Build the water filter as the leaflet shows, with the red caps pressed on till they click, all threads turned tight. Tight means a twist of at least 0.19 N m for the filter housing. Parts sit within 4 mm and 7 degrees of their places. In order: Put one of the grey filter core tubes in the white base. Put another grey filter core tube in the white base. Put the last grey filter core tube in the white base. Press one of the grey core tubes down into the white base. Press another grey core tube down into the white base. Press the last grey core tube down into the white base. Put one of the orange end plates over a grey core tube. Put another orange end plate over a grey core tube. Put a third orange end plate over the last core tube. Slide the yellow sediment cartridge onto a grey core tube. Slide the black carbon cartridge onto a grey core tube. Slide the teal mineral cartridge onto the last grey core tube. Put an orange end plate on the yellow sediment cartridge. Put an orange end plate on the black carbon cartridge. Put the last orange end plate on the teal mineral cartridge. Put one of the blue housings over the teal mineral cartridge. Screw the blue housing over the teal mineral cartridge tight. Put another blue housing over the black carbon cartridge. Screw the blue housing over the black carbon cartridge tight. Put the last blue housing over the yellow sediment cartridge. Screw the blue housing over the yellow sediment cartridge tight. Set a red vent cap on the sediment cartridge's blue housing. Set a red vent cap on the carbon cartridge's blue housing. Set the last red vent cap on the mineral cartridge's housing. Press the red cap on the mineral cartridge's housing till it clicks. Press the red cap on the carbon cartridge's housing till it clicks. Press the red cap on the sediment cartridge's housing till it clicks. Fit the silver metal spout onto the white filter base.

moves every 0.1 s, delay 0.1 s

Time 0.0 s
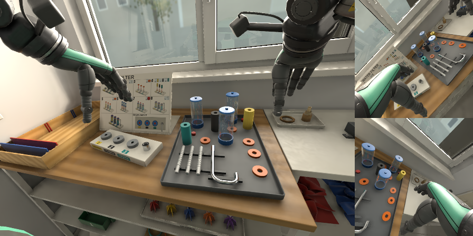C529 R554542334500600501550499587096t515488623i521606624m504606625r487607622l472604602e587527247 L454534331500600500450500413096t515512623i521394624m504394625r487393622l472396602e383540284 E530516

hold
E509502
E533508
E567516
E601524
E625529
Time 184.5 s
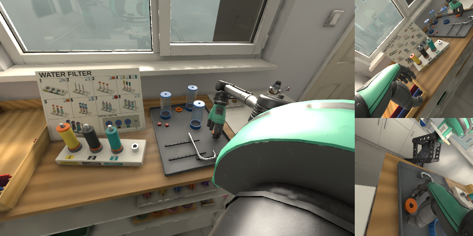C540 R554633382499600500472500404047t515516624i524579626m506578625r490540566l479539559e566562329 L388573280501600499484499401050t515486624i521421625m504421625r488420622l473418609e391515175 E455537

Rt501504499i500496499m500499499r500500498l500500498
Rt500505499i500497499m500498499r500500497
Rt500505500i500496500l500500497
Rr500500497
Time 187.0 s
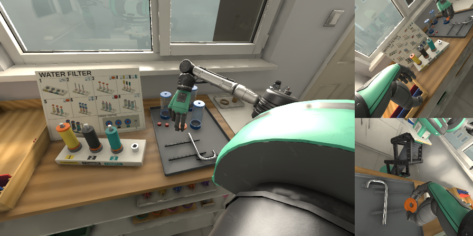C540 R505605364500600501469501405037t515522624i524573626m506573625r490542560l478540555e567559330 L388573280501600499484499401050t515486624i521421625m504421625r488420622l473418609e391515175 E455537

R448482488500519501500
R448482489500521501500
R448483491500521501500
R448483493500521501500
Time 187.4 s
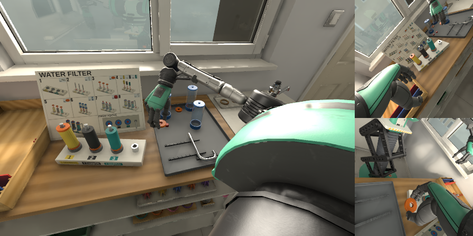C540 R484597359500600501446501416037t515522624i524573626m506573625r490542560l478540555e559562332 L388573280500600499484499401050t515486624i521421625m504421625r488420622l473418609e391515175 E455537

R447483493500521500500
R447483494500521500500
R447483496500521501500
R446485497500522501500
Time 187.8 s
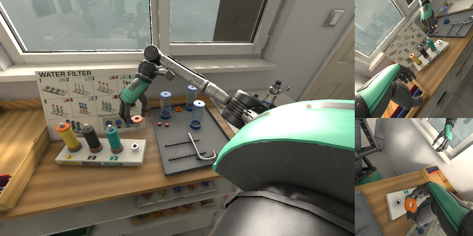C540 R462590356500600500424500435037t515522624i524573626m506573625r490542560l478540555e547564334 L388573280500600499484499401050t515486624i521421625m504421625r488420622l473418609e391515175 E455537

R446487496501522501500
R445491494501521501500
R446495492501521501500
R449503489501520500500e470499497
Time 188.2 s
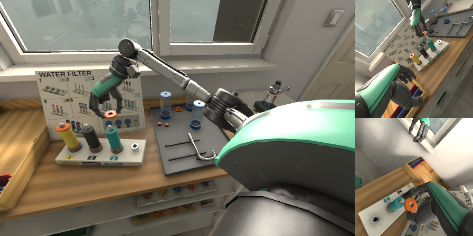C540 R440584354499600500408500460037t515522624i524573626m506573625r490542560l478540555e533564335 L388573280500600499484499401050t515486624i521421625m504421625r488420622l473418609e391515175 E455537

R455511487501519500500e476501496
R470516489501514501500
R485518492500508501500
R497513497500504501500
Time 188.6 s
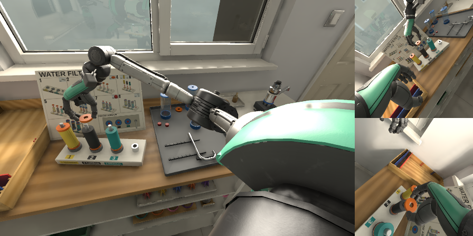C540 R422587349500600500401500484037t515522624i524573626m506573625r490542560l478540555e523564333 L388573280501600499484499401050t515486624i521421625m504421625r488420622l473418609e391515175 E455537

R500506499
hold
hold
R500504501501500499500
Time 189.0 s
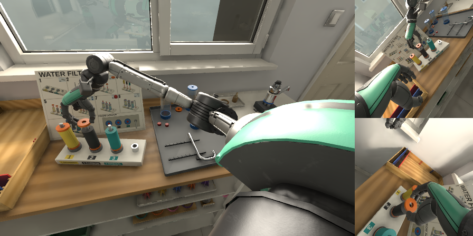C540 R420590348499600500401499488037t515522624i524573626m506573625r490542560l478540555e523565333 L388573280501600499484499401050t515486624i521421625m504421625r488420622l473418609e391515175 E455537

R500508501
R500511501501500499500
R500512500
R501512500
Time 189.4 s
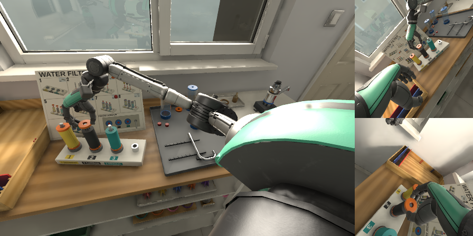C540 R420592348500600501401500488037t515522624i524573626m506573625r490542560l478540555e523566332 L388573280501600499484499401050t515486624i521421625m504421625r488420622l473418609e391515175 E455537

R501510500
R501506500
R500502500
hold
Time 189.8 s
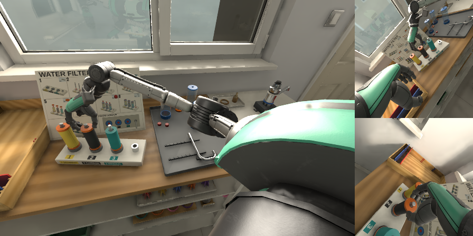C540 R421597348500600502401500488037t515522624i524573626m506573625r490542560l478540555e523568332 L388573280501600499484499401050t515486624i521421625m504421625r488420622l473418609e391515175 E455537

hold
Rt500503500i500498500r500500501
R500498500t500501500i500499500m500499500r500500501
Rt500499500i500501500m500501500r500500499
R500498500t500499500i500502500m500502500r500500499
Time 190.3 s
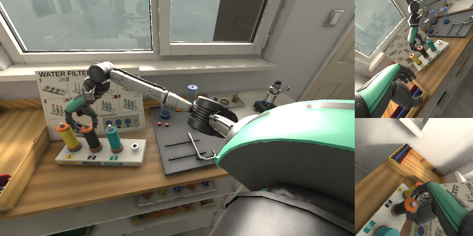C540 R421597348500600502401500488037t515521624i524573626m506573625r490542560l478540555e523568332 L388573280501600499484499401050t515486624i521421625m504421625r488420622l473418609e391515175 E455537

Rt500498500i500502500m500503500
R500497500t500501500i500501500m500500499
R500489500t500495500i500505500m500505500r500500502l500500502
R501480501500501500500t500493500i500505500r500498503
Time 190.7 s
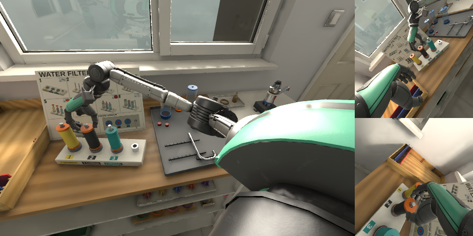C540 R421596348500600502401500488041t515520624i524575626m506576625r490541560l478540555e523567332 L388573280501600499484499401050t515486624i521421625m504421625r488420622l473418609e391515175 E455537

R508475508501505501500r500498503
R518476518503511501500r500499503l500500502
R528478528504515502500t500499500
R534480534504518502500r500500502
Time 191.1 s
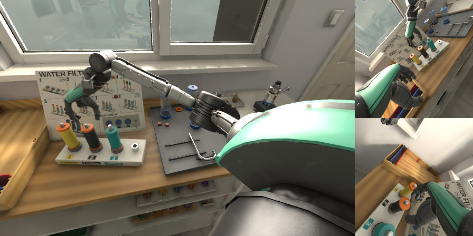C540 R424587352499600504400499495052t515514624i524580626m507580625r490540563l478540557e526564334 L388573280501600499484499401050t515486624i521421625m504421625r488420622l473418609e391515175 E455537

R538483537504519502500r500500502
R538484538505519502500l501499501
R538486539505519503500
R538488539505519502500
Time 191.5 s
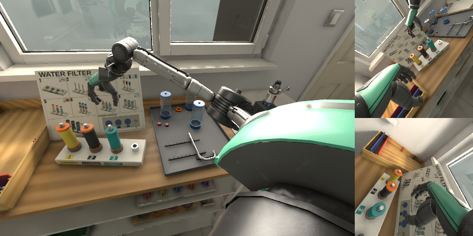C540 R438580367497599510402495521052t515513624i524580626m507580625r490540566l478540558e539562335 L388573280501600499484499401050t515486624i521421625m504421625r488420622l473418609e391515175 E455537

R539490539504520502500l500499501e530489499
R538492539504520502500
R539494540505519502500
R538497540505519502500
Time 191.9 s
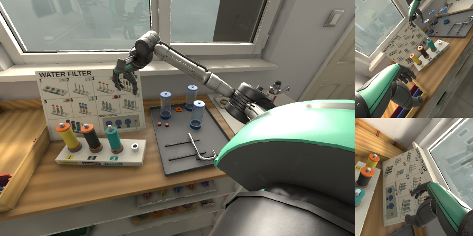C540 R454576383498599517412490547052t515513624i524580626m507580625r490540566l478539560e551558335 L388573280501600499484499401050t515486624i521421625m504421625r488420622l473418609e391515175 E455537

R539500540505519502500
R538502540505519503500
R539505540505519502500
R538507540505520502500
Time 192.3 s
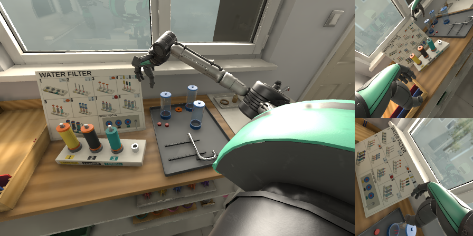C540 R470575400499597524428483567052t515513624i524580626m507580625r490540566l478539560e560556333 L388573280501600499484499401050t515486624i521421625m504421625r488420622l473418609e391515175 E455537

R537512539505520502500
R536517538505519502500
R534524536505519502500
R532530534506519502500
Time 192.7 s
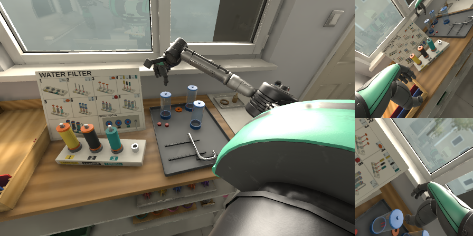C540 R486580416503596529450476583052t515513624i524580626m507580625r490540566l478539560e564556332 L388573280501600499484499401050t515486624i521421625m504421625r488420622l473418609e391515175 E455537

R528537529505517502500e498509498
R524543525504514502500e495512498
R520548521503509501500e494513498
R517552517
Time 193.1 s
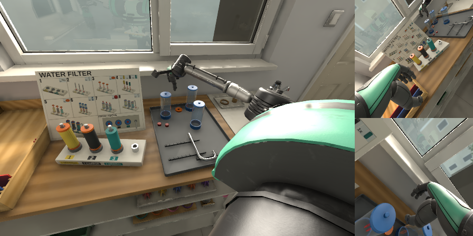C540 R498594429508594534472470591052t515513624i524580626m506580625r490540566l478539560e563560331 L388573280501600499484499401050t515486624i521421625m504421625r488420622l473418609e391515175 E455537

R514552512
R511549509
R506540506
R503530503
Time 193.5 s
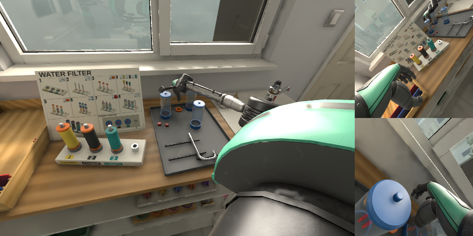C540 R504615435509593534475469592052t515513624i524580626m506580625r490540566l478539560e559566330 L388573280501600499484499401050t515486624i521421625m504421625r488420622l473418609e391515175 E455537

R501516501
R501506500
hold
hold
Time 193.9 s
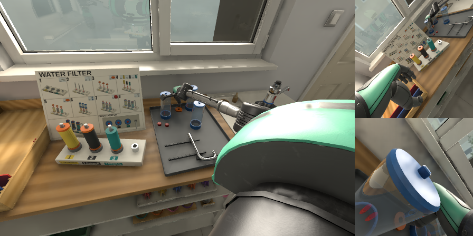C540 R505623436509593535475468591052t515513624i524580626m506580625r490540566l478539560e557569330 L388573280501600499484499401050t515486624i521421625m504421625r488420622l473418609e391515175 E455537

R499506500
R498512501
R499512500
R500508499
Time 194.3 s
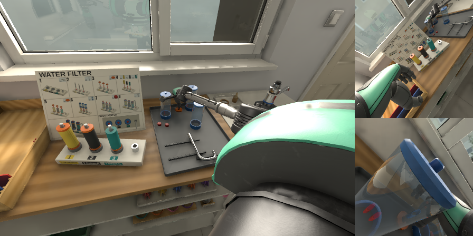C540 R505627436509593535475468592052t515513624i524580626m506580625r490540566l478539560e555570329 L388573280501600499484499401050t515486624i521421625m504421625r488420622l473418609e391515175 E455537

R500505494
R499501488
R498499483
R497500481
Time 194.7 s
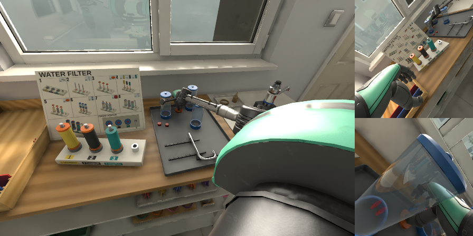C540 R504628433509593535475468591051t515514624i524580626m506580625r490540566l478539560e557571329 L388573280501600499484499401050t515486624i521421625m504421625r488420622l473418609e391515175 E455537

R498500482
R498498484
R499493490
R500489496499500500500
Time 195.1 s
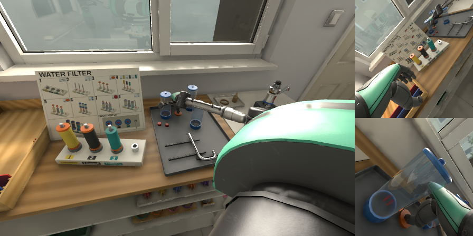C540 R503628426509593535475468591051t515514624i524580626m507580625r490540566l478539560e562570327 L388573280501600499484499401050t515486624i521421625m504421625r488420622l473418609e391515175 E455537

R501491498497503501500
R501496497495507503500
R501499496493511504500
R502500496492513505500
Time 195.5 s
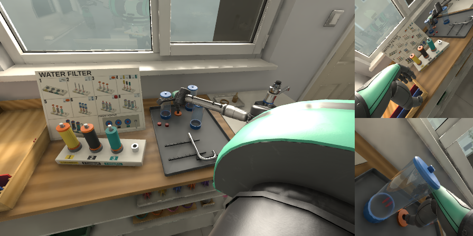C540 R504625425509595530482472594052t515514624i524580626m506580625r490540566l478539560e563569327 L388573280501600499484499401050t515486624i521421625m504421625r488420622l473418609e391515175 E455537

R502499495492514505500
R503499495492514505500
R502500494492514504500
R502500495492514504500
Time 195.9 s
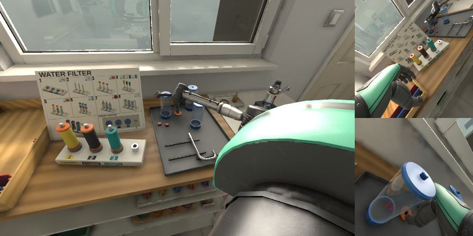C540 R504625422506598517502483598052t515514624i524580626m506580625r490540566l478539560e560570328 L388573280501600499484499401050t515486624i521421625m504421625r488420622l473418609e391515175 E455537

R503500495492514505500e491499504
R503500495492513505500
R503500496493511504500
R501499497494508503500
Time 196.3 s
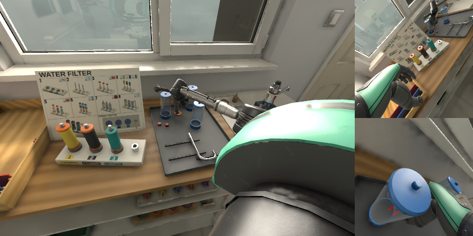C540 R505626420501600505522495597052t515514624i524580626m506580625r490540566l478539560e557570329 L388573280501600499484499401050t515486624i521421625m504421625r488420622l473418609e391515175 E455537

R501499498497505501500
hold
R500500499500500500500
R500500500
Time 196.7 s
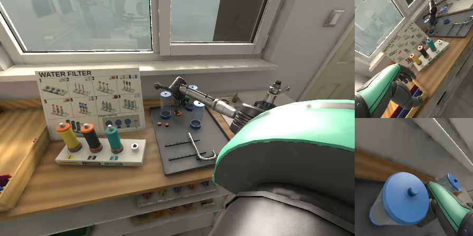C540 R506625419500600501528499596052t515514624i524580626m506580625r490540566l478539560e555571329 L388573280501600499484499401050t515486624i521421625m504421625r488420622l473418609e391515175 E455537

R500501500
R500508501
R501515501
R501517501
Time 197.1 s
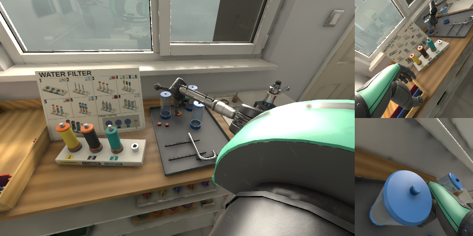C540 R505628419500600501528499596052t515514624i524580626m506580625r490540566l478539560e555571329 L388573280501600499484499401050t515486624i521421625m504421625r488420622l473418609e391515175 E455537

R500513501
R500507500
hold
Rt500503500i500497500m500497500
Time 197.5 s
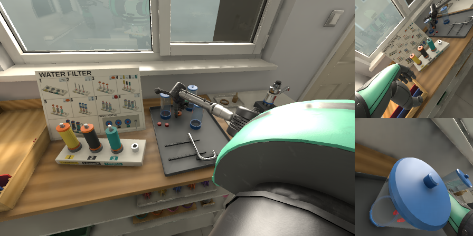C540 R506632419500600501528499596052t515514624i524580626m506580625r490540566l478539560e553573329 L388573280501600499484499401050t515486624i521421625m504421625r488420622l473418609e391515175 E455537

Rt500508500i500491500m500492500
Rt500502500i500499500m500499500
Rt500506499i499497499m500498499r500501498l501501498
Rt500507499i499498499m500498499r500500497
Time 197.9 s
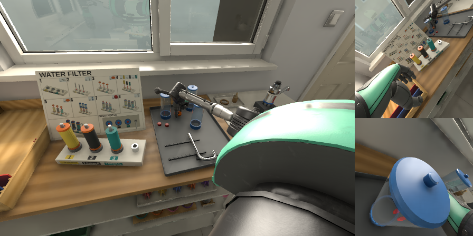C540 R506632419500600501528499596044t515517625i524576626m507576625r490540566l478539560e553573329 L388573280501600499484499401050t515486624i521421625m504421625r488420622l473418609e391515175 E455537

Rr500500497l501500497
Ri500498500r500500497l500500498
Ri500498500l500500498
Rm500499500r500501498l500501498
Rt500505500i500498500m500498500r500501498
Rt501506499i500498500r500501498l500501498
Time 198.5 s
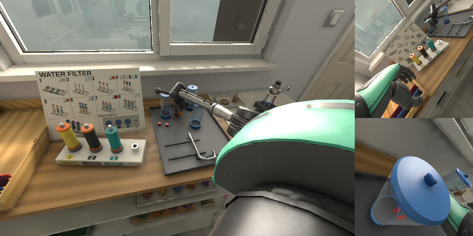C540 R506632419500600501528499596038t515521624i523573625m506574625r490540561l479540555e553573329 L388573280501600499484499401050t515486624i521421625m504421625r488420622l473418609e391515175 E455537

R500500501t501507499i500497500m500497500r500501498
Ri500496500r500501498l500501498
Rt500504500i500497500l500500499
hold
Rr500500501l500500501
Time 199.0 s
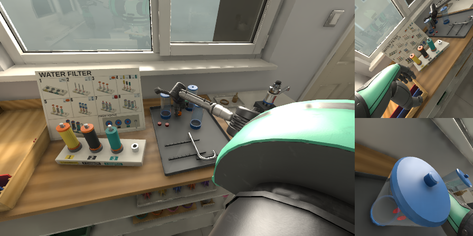C540 R506632420500600501528499596037t515521624i524573626m506573625r490542559l478541553e553573329 L388573280501600499484499401050t515486624i521421625m504421625r488420622l473418609e391515175 E455537

hold
hold
R500492499
R501483499
R502471497
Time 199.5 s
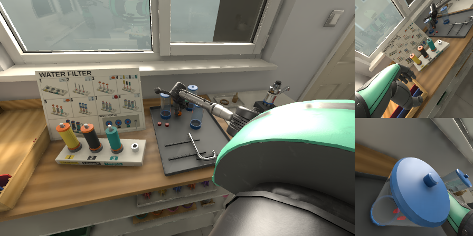C540 R506631419500600501528499596037t515521625i524572626m507573625r490542559l478541554e553573329 L388573280501600499484499401050t515486624i521421625m504421625r488420622l473418609e391515175 E455537

R502464495
R501454492
R500447491t501507499i500496499m500496499
R498444489500498500500t501508499e513480504
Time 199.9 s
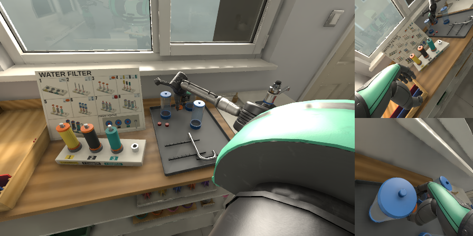C540 R506617418500600502528499596037t515521625i524572626m507573625r490542560l478541554e558568329 L388573280501600499484499401050t515486624i521421625m504421625r488420622l473418609e391515175 E455537

R495444489500494500500i499496499r499500499l501500499
R491445487499488500500t501509498r499501498
R486448486499483500500
R479452485499481500500l500500499
